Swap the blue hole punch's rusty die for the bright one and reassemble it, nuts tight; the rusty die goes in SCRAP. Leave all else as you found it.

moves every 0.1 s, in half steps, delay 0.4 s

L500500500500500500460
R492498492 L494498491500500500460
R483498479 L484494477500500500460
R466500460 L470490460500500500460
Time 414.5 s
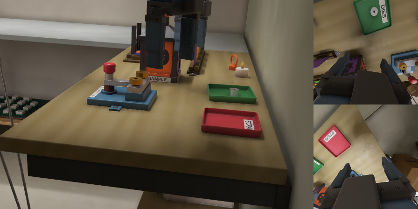C518 R509539415500600500444500417094e429474417 L525548508500600500444500417094e446503507

R455498445 L458488442500500500467
R444498433 L452488435500516500500
R438496426 L453490439500540500500
R438496424 L457492444500566500500
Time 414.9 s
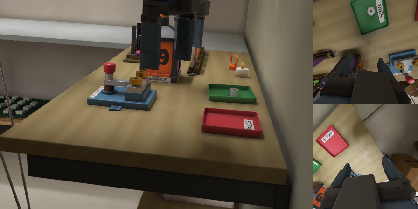C518 R506539412500600500444500417094e427476416 L523547505500600500445500417068e445504507

R438498424 L457494448498588500500
R441498429 L456498451498598502500
R446498436 L454498451500600500500
R460498450 L452498451500600500500
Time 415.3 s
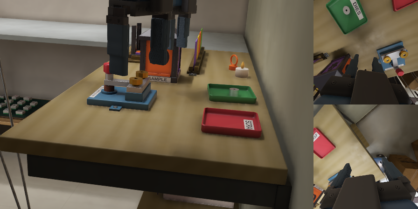C518 R494538396500600500444501417094e416486410 L513545491501600501428501431042e437506504

R472498465 L452498451500598500500
R483498481 L452500453498598500500
R494500493 L455500455498598502500
L461500462500584502500
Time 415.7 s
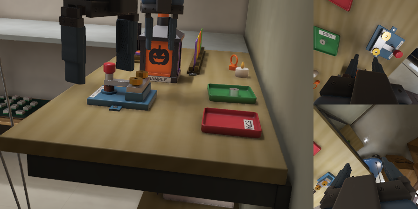C518 R482538381500600500444500417094e407492404 L503544479501600500400501498042e430507503

L471500472500562500500
L482500484498538500500
L492500494498516500500
hold
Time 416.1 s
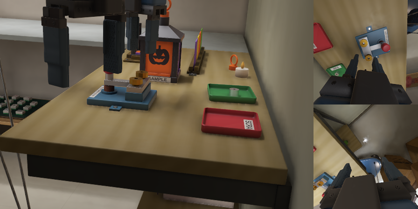C518 R479538377500600500444500417094e404494402 L493544468500600500426500567042e425507504

hold
L503512495500530500500
L506524490500562500500
L508528488500578500500
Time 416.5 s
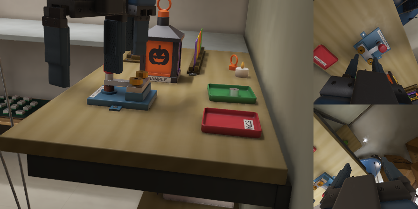C518 R479538377500600500444500417094e404493402 L490544465500600500444500583042e423507504

L507530486500584500500
L508528488500576500500
L506522490500562500500
L503510495500536500500
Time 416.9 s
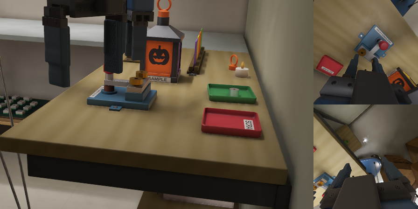C518 R479537377500600500444500417094e404493402 L490547464500600500465500594042e424507504

R498500500 L502502498
hold
hold
L498510500498500498500
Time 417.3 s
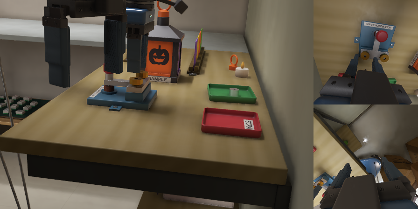C518 R479538377500600500444500417094e404493402 L492553462499600501524500597042e425507503

L496522499498502498500
L496528499
L498528500500502500500
L500522500
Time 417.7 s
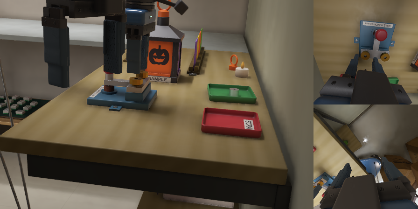C518 R479538377500600500444500417094e404494402 L492554461500600500526500597042e425507503

L500514500
L500506500
hold
hold
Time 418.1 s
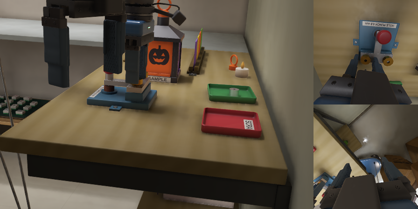C518 R479538377500600500444500417094e404494402 L492560461500600500527500596042e424507504

L500500500500500500478
hold
hold
hold
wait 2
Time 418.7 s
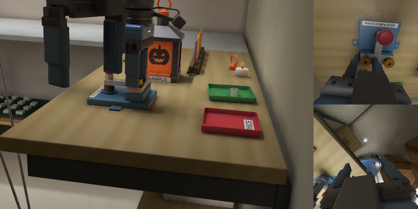C518 R479538377500600500444500417094e404494402 L492561461500600499527500596042e424507504

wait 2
L500500500500454500500
L500498500500410500500
L500498500500396500500
L500498500500394500500
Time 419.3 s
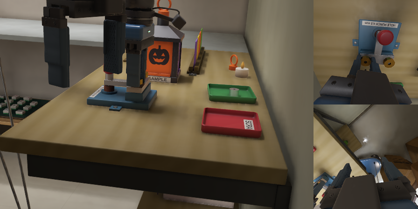C518 R479538377500600500444500417094e404494402 L492561461500600500527500596029e424507504

L500498500500394500500
L500498500500394500500
L500498500500394500500
L500498500500394500500
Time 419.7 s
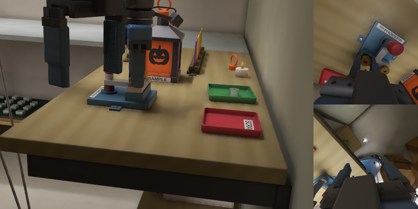C518 R479538377500600500444500417094e404494402 L492561461500600500473501596029e424507504

L500498500500394500500
L500498500500394500500
L500498500500394502500
L500498500500394502500
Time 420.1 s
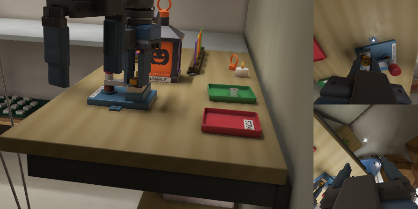C518 R479538377500600500444500417094e404494402 L492561461501600500411501546029e424507504

L500498500500394502500
L500498500500394502500
L500498500500394502500
L500498500500394502500
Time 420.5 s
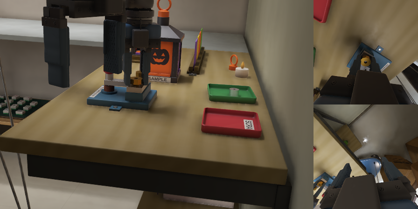C518 R479538377500600500444500417094e404494402 L492561461501600500405501467029e424507504

L500498500500392502500
L500498500500394500500
L500498500500394500500
L500498500500394500500
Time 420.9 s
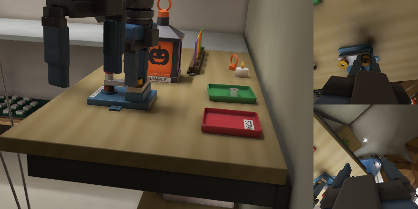C518 R479538377500600500444500417094e404494402 L492561461500600501459501409029e424507504

L500498500500394500500
L500498500500394500500
L500498500500394500500
L500498500500394500500
